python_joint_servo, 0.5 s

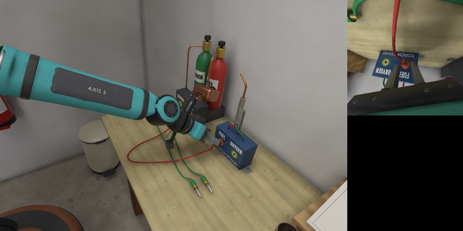R joints 6 3 116 -40 15 21, 798 -116 63, 73 -24 -64, 2 94 -34, 30. Camera 428 -493 542, 40 70 -60, 88 -48 2
arm.servo_j([0.107, 0.046, 2.028, -0.706, 0.254, 0.371])
arm.gripper.move(0.030)

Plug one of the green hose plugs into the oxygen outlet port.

arm.servo_j([0.020, 0.020, 2.002, -0.933, 0.565, 0.923])
